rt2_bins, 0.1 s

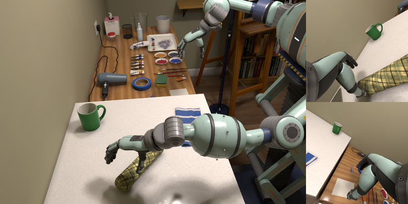R 500 -174 165, 0 0 -100, 99 -16 0, 80, tips 15 -1 124, 21 94 125, 4 95 125, -13 95 122. L 802 376 86, 34 11 -93, -86 45 -26, 78, tips 15 0 124, 21 -93 125, 4 -93 125, -12 -94 122. Camera 714 911 717, -1 -80 -60, -100 6 -5

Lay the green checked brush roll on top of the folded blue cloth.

0 128 128 128 128 128 128 41 128 128 128 128 128 128 128 128 128 128 128 128 128 128 129 128 128 128 47 128 128 128 128 128 128 128 128 128 128 128 128
